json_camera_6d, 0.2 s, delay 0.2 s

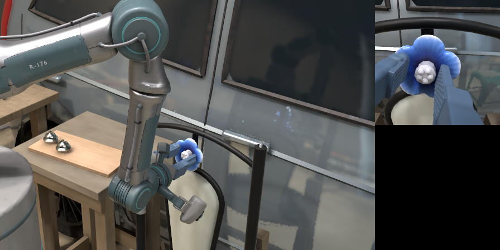R 5 90 1386, 54 -23 81, 77 53 -36, 38. Base. Camera 1623, 3 -89 -46
{"arm": {"position": [0.005, 0.090, 1.386], "rotation": [0.348, -0.814, -0.465, 0.768, 0.532, -0.356], "gripper": 0.038}, "base": [0.000, 0.000, 0.000]}

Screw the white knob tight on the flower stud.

{"arm": {"position": [0.005, 0.077, 1.382], "rotation": [-0.400, -0.917, 0.008, 0.737, -0.327, -0.592], "gripper": 0.038}, "base": [0.000, 0.000, 0.000]}
